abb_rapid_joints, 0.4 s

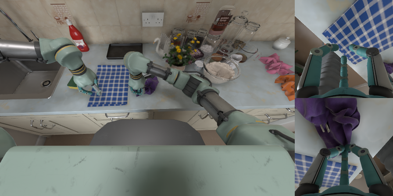R joints 59 3 -70 89 106 -133 -45, 452 55 928, 0 0 -100, -98 18 0, 0, tips 0 -5 146, 8 5 147, -2 4 144. L joints 109 53 -127 120 -113 78 36, 415 281 1000, 0 0 -100, 99 -10 0, 32, tips 0 24 147, 20 -12 146, -21 -12 146. Torso joints 465. Base. Head 0 60. Camera 92 2 1484, 50 0 -87, 0 -100 0
T_ROB_R: MoveAbsJ [58.8,2.7,-70.1,89.0,105.8,-132.8,-44.6], vmax, fine, tool0;
T_ROB_R: g_MoveTo 0.0;
T_ROB_R: Set_thumb [0.0,-5.4,146.2];
T_ROB_R: Set_index [8.0,5.1,147.0];
T_ROB_R: Set_middle [-1.7,4.2,144.5];
T_ROB_L: MoveAbsJ [109.1,53.2,-126.5,120.5,-112.8,78.0,36.0], vmax, fine, tool0;
T_ROB_L: g_MoveTo 32.1;
T_ROB_L: Set_thumb [0.0,24.1,146.5];
T_ROB_L: Set_index [20.3,-12.1,146.2];
T_ROB_L: Set_middle [-21.2,-12.3,146.4];
Set_torso [464.7];
Set_base [0.0,0.0,0.0];
Set_head [-0.1,59.9];

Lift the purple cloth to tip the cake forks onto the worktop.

T_ROB_R: MoveAbsJ [62.1,3.5,-70.8,90.1,109.9,-133.4,-42.7], vmax, fine, tool0;
T_ROB_R: g_MoveTo 50.0;
T_ROB_R: Set_thumb [0.0,27.0,120.6];
T_ROB_R: Set_index [-31.2,-17.7,106.6];
T_ROB_R: Set_middle [31.3,-18.5,107.5];
T_ROB_L: MoveAbsJ [109.1,53.2,-126.5,120.7,-112.9,78.0,36.1], vmax, fine, tool0;
T_ROB_L: g_MoveTo 32.9;
T_ROB_L: Set_thumb [0.0,24.9,146.4];
T_ROB_L: Set_index [20.6,-12.4,146.3];
T_ROB_L: Set_middle [-21.0,-12.1,146.8];
Set_base [-0.1,0.0,0.0];
